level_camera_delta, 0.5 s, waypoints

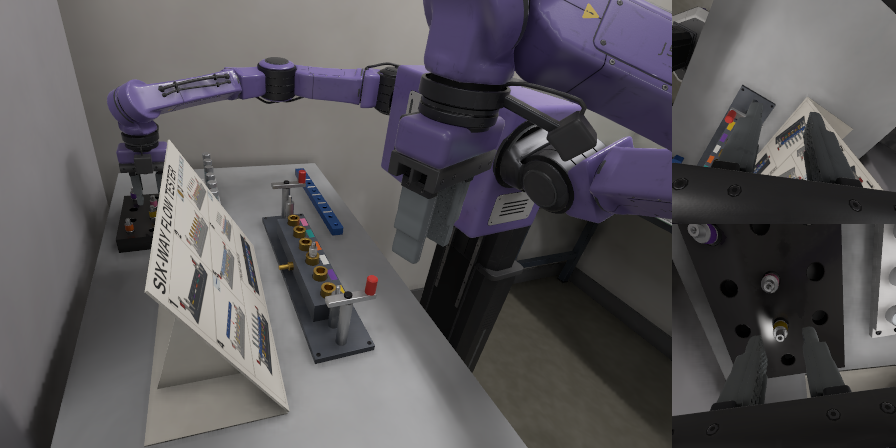R -376 442 763, 0 100 1, 94 0 35, 36. L 108 204 317, 0 100 0, -73 0 -68, 41. Base. Camera 534, 5 53 85, 100 -10 0

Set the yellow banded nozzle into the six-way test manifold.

R496537499499500500500 L500500500 B500500500
